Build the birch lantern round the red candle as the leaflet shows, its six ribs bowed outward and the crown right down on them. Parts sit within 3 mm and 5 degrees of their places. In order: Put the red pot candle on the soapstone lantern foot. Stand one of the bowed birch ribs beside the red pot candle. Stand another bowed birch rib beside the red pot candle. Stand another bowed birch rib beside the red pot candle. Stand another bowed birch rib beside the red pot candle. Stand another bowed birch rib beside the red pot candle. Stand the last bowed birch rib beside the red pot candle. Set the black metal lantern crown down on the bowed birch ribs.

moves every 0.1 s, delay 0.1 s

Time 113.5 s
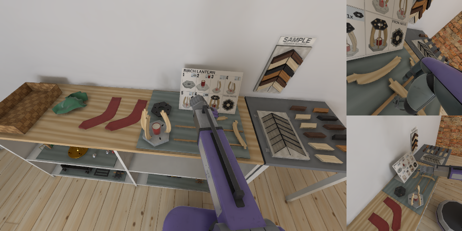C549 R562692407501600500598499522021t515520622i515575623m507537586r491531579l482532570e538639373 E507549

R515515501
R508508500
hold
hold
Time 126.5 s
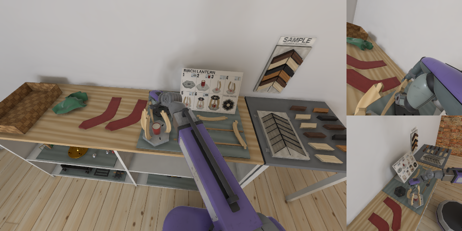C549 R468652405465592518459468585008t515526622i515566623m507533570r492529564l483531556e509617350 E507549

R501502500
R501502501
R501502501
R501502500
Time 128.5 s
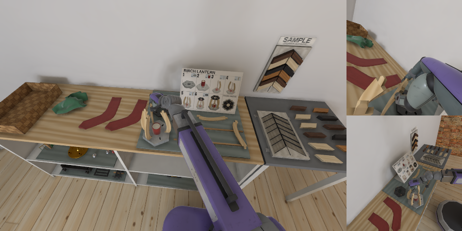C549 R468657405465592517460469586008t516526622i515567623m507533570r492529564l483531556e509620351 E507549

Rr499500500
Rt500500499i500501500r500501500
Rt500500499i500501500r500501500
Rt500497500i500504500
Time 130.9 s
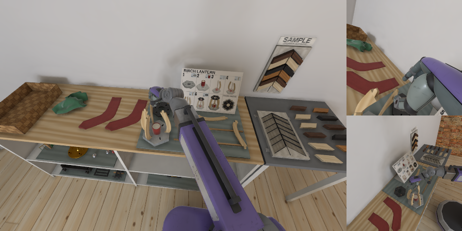C549 R470644404465592517460469586021t515520622i515575623m506537587r492531578l482532570e510610349 E507549

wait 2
Rt499496501i499505500
Rt499487502i499515499
Rt500477501i500523497
Rt500475499i501523495
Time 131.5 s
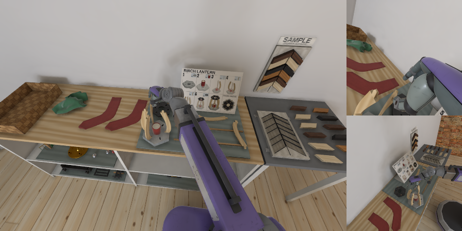C549 R470644404465592517460469586033t515512624i515584623m506537587r492531578l482532570e510610349 E507549

hold
hold
hold
hold
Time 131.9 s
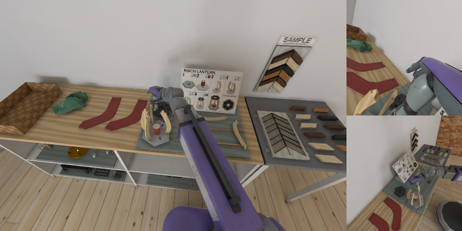C549 R470644404465592517460469586064t515491622i516603619m506537587r492531578l482532570e510610349 E507549

R508499497500503500500t500502500i500498501
R518499495499506499500t500507501i500493502m500499499r500500499
R534499494498511498500t500501500i500499500m500499500
R547499495497516497500t500503500i500498501
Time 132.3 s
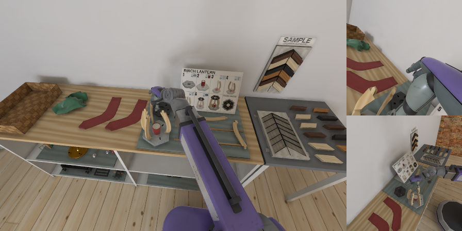C549 R475644402467593518465470589058t515494622i516599620m506536586r492531578l482532570e514609346 E507549

R556499499496520496500t500504500i499497501
R560500506495522495500t500509500i499492502m500501500
R562504508494523495500t500509499i499492502
R563508506494523496500t500510493i500491497
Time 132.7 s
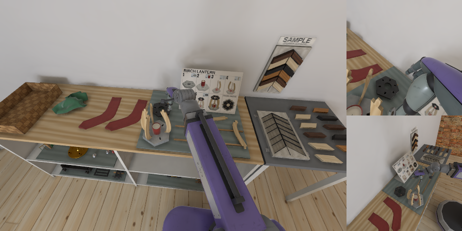C549 R499645404478595520491477597050t515500622i515595621m506536587r492531578l482532570e524607343 E507549

R562513502494523496500t500510488i500490491
R562517499494523496500t500509487i501490486
R560521496494522497500t501509490i502490486
R559525494494522498500i501497493
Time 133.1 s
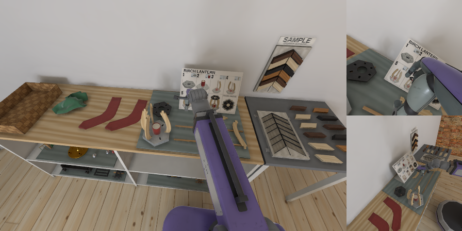C549 R525652404488598517523486596031t515513610i515582611m506537587r492531578l482532570e534610343 E507549

R557528491494522498500t501505497i501496496
R556529489494522498500t500505499i500496499m500499499l500500499
R555530487493521499500t501512498i502488496m500498496r500499496l501500497
R556530486493521500500t500501500i500499500m500500501r499500500l500501501
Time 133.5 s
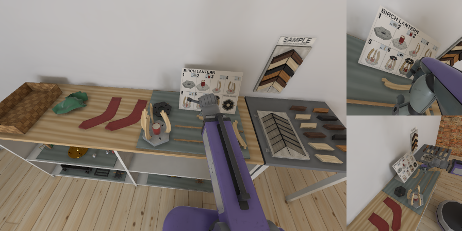C549 R549664400493599511551494585021t516520606i516576605m506536586r492531578l482532570e544618344 E507549

R556530483494521500500m500501501
R554530481494520500500r500500502
R552529478494520501500t500497500m500500501
R552530475494521502500
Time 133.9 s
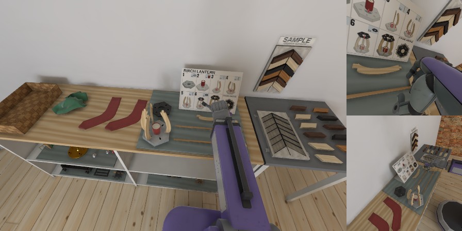C549 R572677393494600504574502567021t516521606i517576605m506537586r491531578l481533570e557626344 E507549

R552530472494520502500
R550529470495520502500
R546528469495519502500
R542528470495517502500
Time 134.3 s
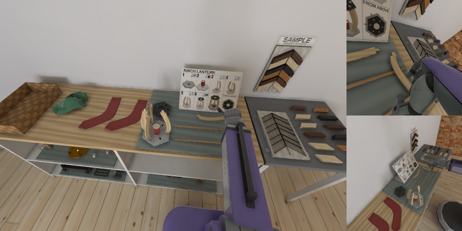C549 R593690381490599499590510542021t516520606i516576605m506536587r492531579l482533571e571635342 E507549

R535525473496513502500
R528522478498509501500
R520517485499505500500
R514511493
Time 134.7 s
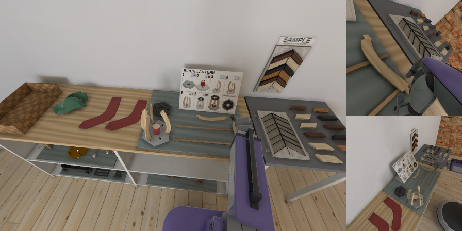C549 R607700371486599497596514526021t516520606i516576605m506536587r492531579l482533571e580642338 E507549

R507506497
hold
hold
hold
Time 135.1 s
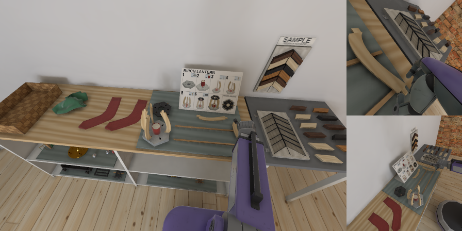C549 R609702369487599497596514525021t516520606i516576605m506536587r492531579l482533571e581643338 E507549

R501505501500503500500
R501510502499505500500
R501513502499505500500
R501513502500503500500
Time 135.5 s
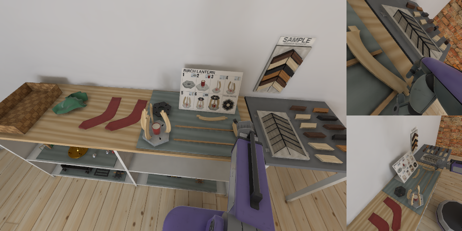C549 R610706370487599497597514520021t516520606i516576605m506536587r492531579l482533571e581646340 E507549

R500511501
R500507500
R500503499
hold
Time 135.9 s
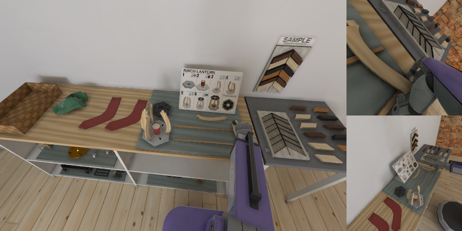C549 R610710371487599497597514519021t516520606i516576605m506536587r492531579l482533571e581649341 E507549

Rt500501499i500498500
Rt501504498i501495500
hold
Rt501504499i501495500
Rt500505500i500495500
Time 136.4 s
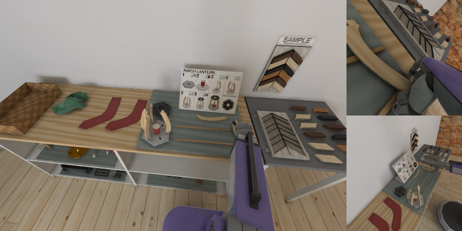C549 R610710370487599497597514519015t517523604i518571605m506536587r492531579l482533571e581649340 E507549

Rt500504500i500495500
Rt500503500i500495499
Rt500499500i500498499m500500499r500500499l501500500
Rt500502499i501496498m500499497r500499497l501499498
Rt500505498i501493497m500498496r500499496l501499496
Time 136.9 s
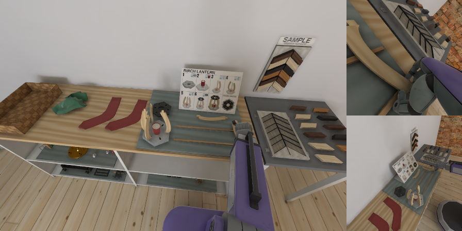C549 R610709371487599497597514519012t517525604i518568605m506536586r492531578l482532570e581649341 E507549

Ri501494497m500498496r500499496l502499496
Ri501494498m500498496r500499496l502499496
Rt500502499i500496499m500498496r500499496l501499496
Rm500499496r500499496
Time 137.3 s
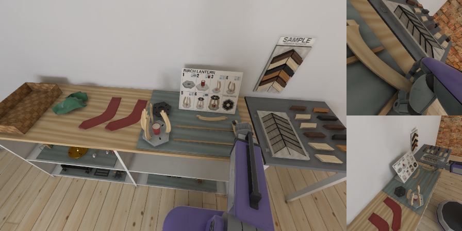C549 R610709370487599497597514519009t517527604i518567605m507533581r492530573l483531565e581649340 E507549

Rm500499497r500499496l500500498
R501500500m500500497r500500496l500501498
R503499505
R505498511l501500500
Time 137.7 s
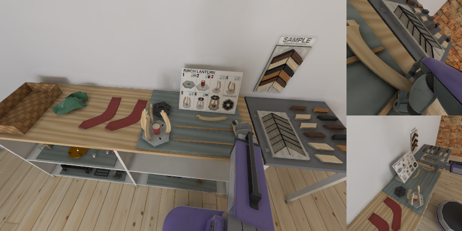C549 R610709371487599497597514519008t517527604i517568606m507533577r492529569l483531561e582649341 E507549

R506499513t500502499
R505502511i500497499
R503502506t500501500i500499500l500501500
Rt500499500i500501500r499500500
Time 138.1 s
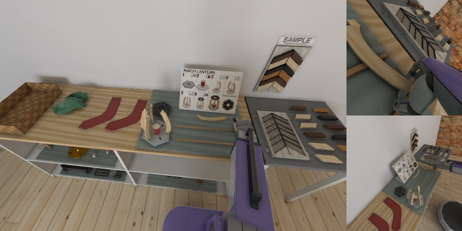C549 R612710376487599497597514519009t517527604i517568606m507533577r492529569l483531561e584649346 E507549

Rr499500500
Rt500499500i500501500r501500500
Rt500498500i500501500r501500500
Rt499496500i499503500
Rt499493502i499507500m500501503r499500502l500500503
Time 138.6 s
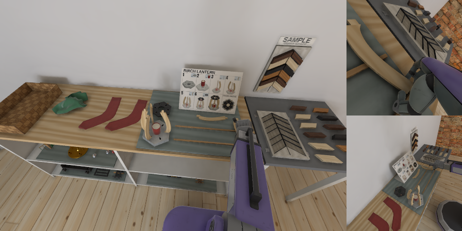C549 R612710376487599497597514519013t517524604i517570606m507533577r492530570l483532561e584650346 E507549

Rt499495501m500502506r499500503l500500505
Rt500498501i500505499m500503508l499501504
Rm500502506r500501503l500500505
Rm500502504r500501503l500500505
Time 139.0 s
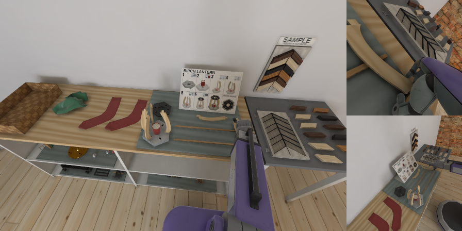C549 R612710376487599497597514519021t517520605i517577605m507535584r492530574l482532565e584650346 E507549

Ri500499500r500501503
Rr500501503l500501503
R500499500m500500501l500501502
R500498500
R500497500l500500501
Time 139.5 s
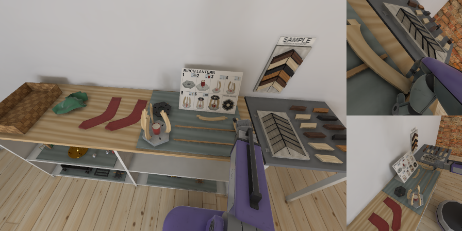C549 R612710376487599497597514519021t517520605i517576605m507536586r492531578l482532570e584649346 E507549

R501496499
R501495499
R500490500
R500485500
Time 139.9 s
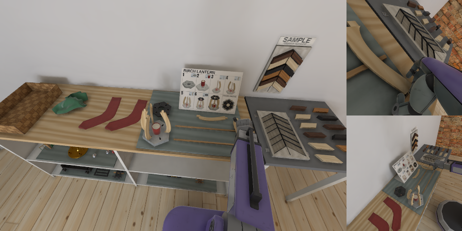C549 R612708376487599497597514519021t517520605i517576605m507536587r492531578l482532570e584647346 E507549

R500483499
R500485499
R500490500
hold
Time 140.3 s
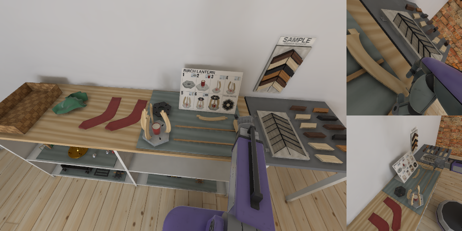C549 R612702376487599497597514519021t517520605i517576605m507536587r492531578l482532570e583642346 E507549

hold
hold
Rt500499501i499501502
Rt501496506i499508509
Rt502486513i498517514
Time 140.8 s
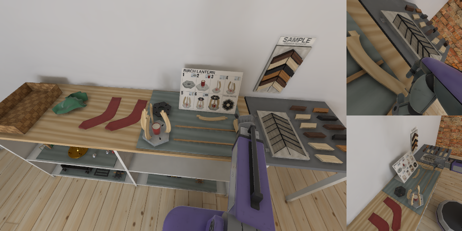C549 R612701376487599497597514519024t517519607i516578608m507536587r492531578l482532570e583642346 E507549

Rt500477514i499522511
Rt497476510
Rt499485504i501511500
Rt500492501
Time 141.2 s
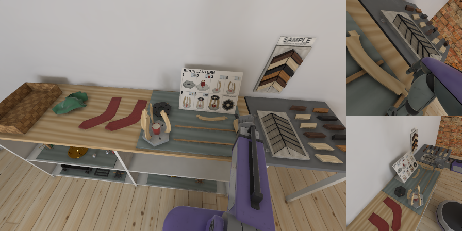C549 R612701376487599497597514519060t516493622i515601619m507536587r492531578l482532570e583642346 E507549

hold
Rt498498500
R501500499500501500500t498505500i500497501
R501500499500501499500t499509500i500494502
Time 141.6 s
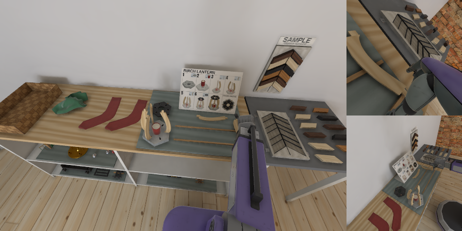C549 R612701376487599497597514518063t515491622i516603619m507536587r492531578l482532570e584643346 E507549

R500499499501500497500t500511500i500491503
R500499499501500497500t500510500i500490503
R500499499501501497500t499510500i499490502
R500500500500501497500t499511500i499490502
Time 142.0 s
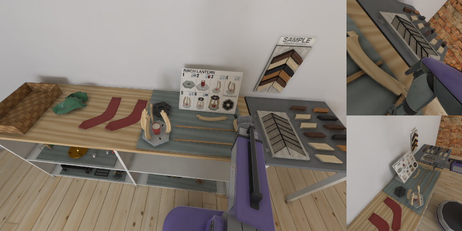C549 R612701376491600498598510518044t515504622i515591622m507536587r492531578l482532570e582643345 E507549

R500500499500500497500t500509500i500489501
R500499499501500497500t500507500i500495501
R501499499501500497500t500505500i500496500
R500499499501501497500i500499500
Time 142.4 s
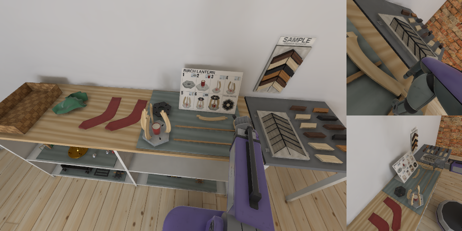C549 R612701376495600499598505518030t515514622i515583623m507536587r492531578l482532570e580644345 E507549

R500499499501501497500t501504499i501486499m500499498r500499498l501500499
R500500499501500497500t500495500i500498500m499500500r499500500l500500501
R500500500500500497500t500498500i499500500l500500501
Rt499500500i500502500m500501501
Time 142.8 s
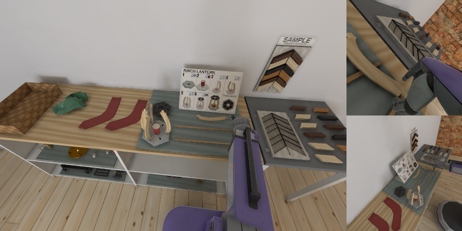C549 R612701376500600500599500517028t515514622i515577623m506536586r491531578l482532570e578645344 E507549

Rt501517497i501483498m500499498r500499497l501500498
Rt500501500i500501500m500500501r500500499l501500500
R501499499t500501500i499502500m500500501
hold
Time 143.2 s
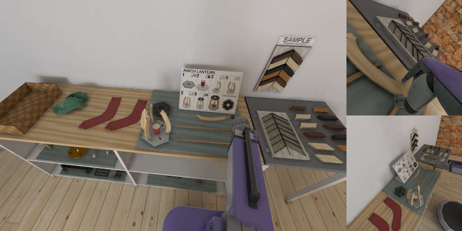C549 R613701376500600500599500517020t515520622i515574623m506536587r491531578l482532570e578645345 E507549

Ri500502500
Ri500501500
Rl500501501
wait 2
R500506499
R500511498500499500500
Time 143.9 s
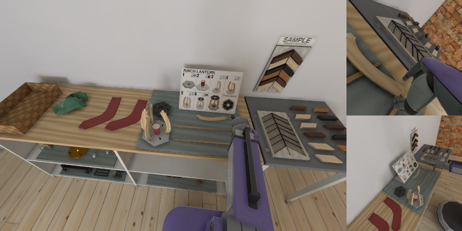C549 R613702376500600500599500517022t515519622i515576623m506536587r491532578l481532571e578646344 E507549

R500511499
R500508499
R500504500
hold
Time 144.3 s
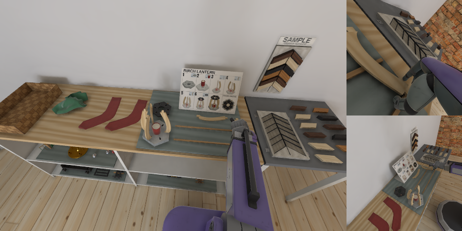C549 R612706376500600500598500518022t515519622i515576623m506536587r491532578l481532571e578649344 E507549

R500500499
Rt500503500i500498500
Rt500505500i500496500
hold
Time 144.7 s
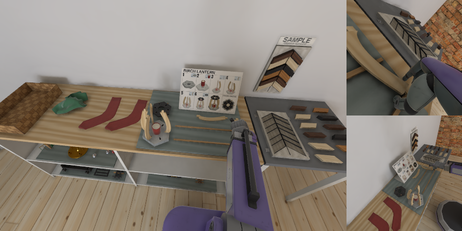C549 R612706375500600500598500518019t515521622i515574623m506536587r491532578l481532571e578649344 E507549

Rt500504500i500496500
Rt500503500i500497500
Rt500503500i500496500
Rt500504500i500496500
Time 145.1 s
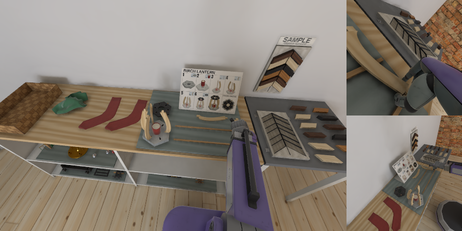C549 R612706375500600500598500518012t515526622i515570623m506536587r491532578l481532571e578649344 E507549

Rt500504500i500496500
Rt500502500i500498500m500500499l501500500
Rt500504498i500495499m500499496r501499496l501499497
Rm500498496l502499496
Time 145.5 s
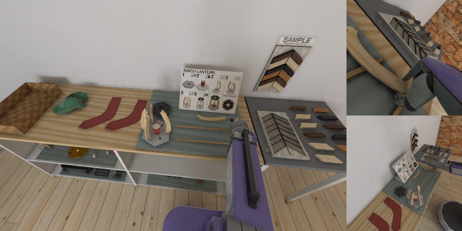C549 R612706376500600500598500518011t515526622i515569623m506536586r491531578l482532570e578649344 E507549

Rt501507498i501493499m500498496r500499496
Rm500498496r500499496l501500497
Rm500499496r500499496l501500497
Rt500506499m500499496r500499496
R500497500
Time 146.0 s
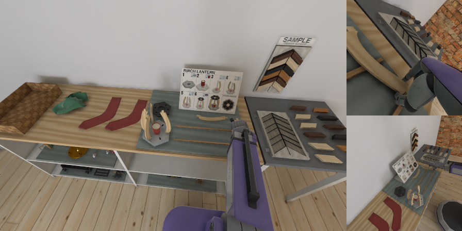C549 R612706375500600500598500518009t515527622i515568623m506534580r492530572l483531564e578649344 E507549

R500492500
R500486501m500500499r500500497l501500500
R500481502
R500476505499500499500
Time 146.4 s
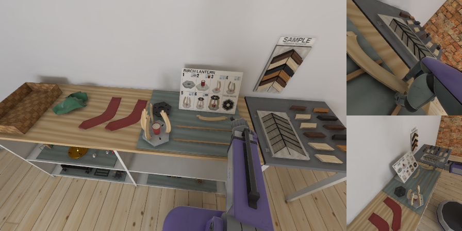C549 R612702376500600500598500518009t515527622i515568623m506534578r492530571l483531563e578645345 E507549

R499470508498500499500
R498464511497500500500
R497460515497500500500
R496458521496500499500
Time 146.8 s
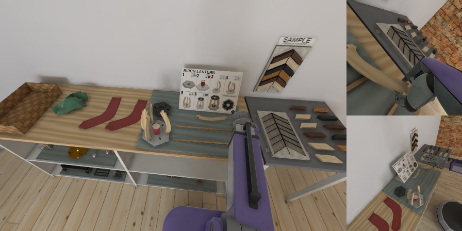C549 R612688380501600496598500517009t515527622i515568623m506534578r492530570l483531563e577633350 E507549

R495459527495500499500
R495460533495500499500
R494464538494500499500
R493467541494500499500
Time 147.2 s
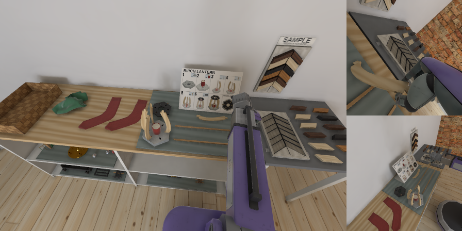C549 R609671392502599489598500517009t515527622i515568623m506534578r492530570l483531563e575619367 E507549

R493469539494500499500
R495468530496500499500
R496464517498499500500
R492466504499496501500
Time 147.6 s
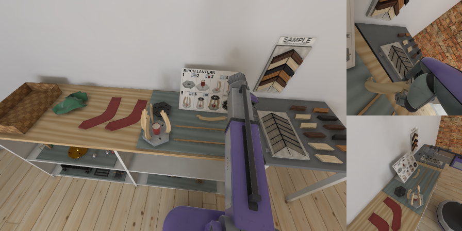C549 R607657407504598482598500517009t515526622i515568623m506534578r492530570l483531563e573608383 E507549

R483473496499491501500
R471484491499485501500
R459492487498479502500
R451497484497475503500
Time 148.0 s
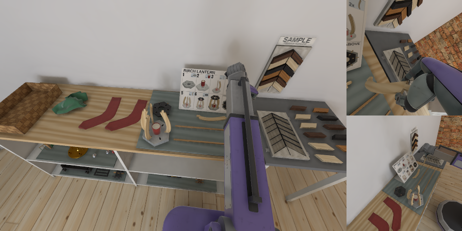C549 R597648405505598480594502534009t515526622i515568623m506534578r492530570l483531563e564601376 E507549

R446498483497473503500
R444498483497472503500
R444498483496472503500
R444499483496472503500t502507499
